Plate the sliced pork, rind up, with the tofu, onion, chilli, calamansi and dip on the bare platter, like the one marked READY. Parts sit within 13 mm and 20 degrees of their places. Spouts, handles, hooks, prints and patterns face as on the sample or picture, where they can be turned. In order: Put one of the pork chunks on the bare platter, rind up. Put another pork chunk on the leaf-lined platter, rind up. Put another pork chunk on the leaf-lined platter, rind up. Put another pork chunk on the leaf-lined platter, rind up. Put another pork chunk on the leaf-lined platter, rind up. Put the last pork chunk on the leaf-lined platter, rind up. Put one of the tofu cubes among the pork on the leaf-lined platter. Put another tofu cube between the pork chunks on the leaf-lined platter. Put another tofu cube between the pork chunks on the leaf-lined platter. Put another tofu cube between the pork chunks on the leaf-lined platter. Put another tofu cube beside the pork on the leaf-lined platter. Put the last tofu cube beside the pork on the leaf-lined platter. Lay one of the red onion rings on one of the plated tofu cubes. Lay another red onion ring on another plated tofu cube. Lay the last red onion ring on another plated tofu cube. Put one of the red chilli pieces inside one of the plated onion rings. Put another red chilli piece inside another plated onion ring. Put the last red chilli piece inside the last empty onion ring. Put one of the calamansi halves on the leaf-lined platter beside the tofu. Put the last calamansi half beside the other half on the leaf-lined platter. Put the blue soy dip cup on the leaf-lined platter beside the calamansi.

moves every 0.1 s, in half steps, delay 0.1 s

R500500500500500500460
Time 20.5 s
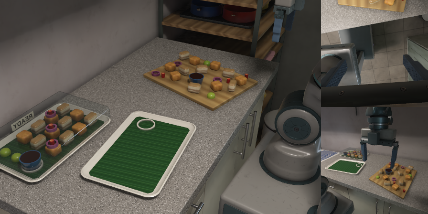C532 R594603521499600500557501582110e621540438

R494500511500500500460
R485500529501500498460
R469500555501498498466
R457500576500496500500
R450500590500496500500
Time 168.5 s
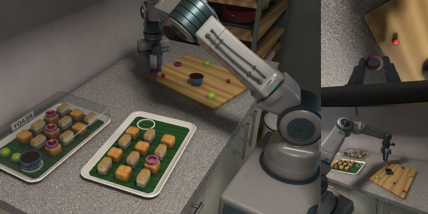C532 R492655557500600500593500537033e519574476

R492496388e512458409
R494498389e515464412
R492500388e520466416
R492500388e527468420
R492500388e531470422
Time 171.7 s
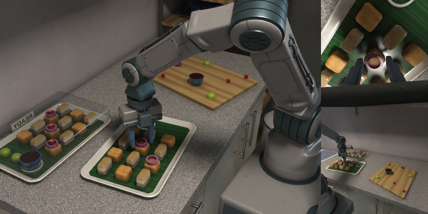C532 R485661458500600500593500536044e543554413

R503472514500500500503e511494500
R511470540
R517478570
R522488596501500498500
R523492606
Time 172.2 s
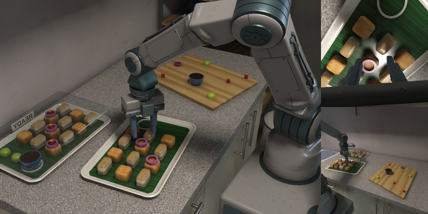C532 R487656465500600500593500537047e544552416

R525494612e470502553
R524496613e467504554
R525498612e466508558
R525500612e468510563
R525500612e468514565
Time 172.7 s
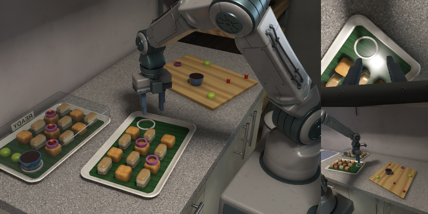C532 R493654494500600500593500537047e537552431

R525500612e466516569
R525498612e469520572
R527500612e470522574
R527500612e474526576
R525500612e477528579
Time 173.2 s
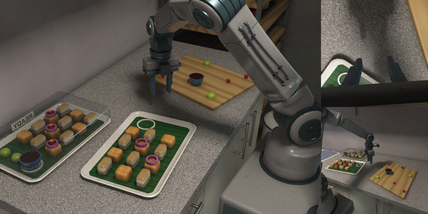C532 R500654523500600500593500537047e529557449

R525500612e482532583
R525498612e486534584
R525500612e490536586
R523500611e493540589
R525502612
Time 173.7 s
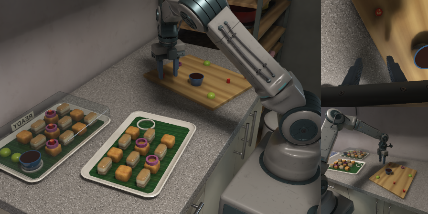C532 R506654551500600500593500537047e524566471

R525502612
R525504612
R525506612
R524512609
R522516602e526570591
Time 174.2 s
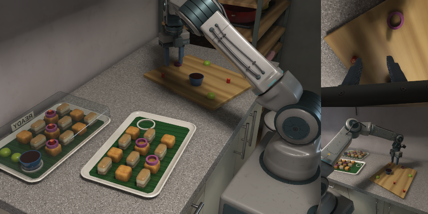C532 R513655580500600500593500537047e527578495

R516520578
R511522551
R506514524
R502506507
hold
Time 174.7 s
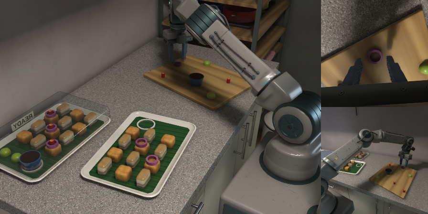C532 R517660598500600500593500537047e532591512

hold
R499514502
R501526503501500498497
R501530503
R499520502500500500497
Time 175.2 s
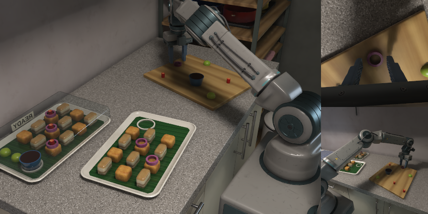C532 R517663598500600500593500537044e532592512

R500510500
hold
hold
R501500498500500500497
hold
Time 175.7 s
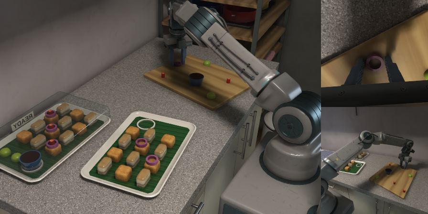C532 R517665598500600500593500537041e532594512

R500500500500500500497
hold
R500500500500500500497
hold
hold
hold
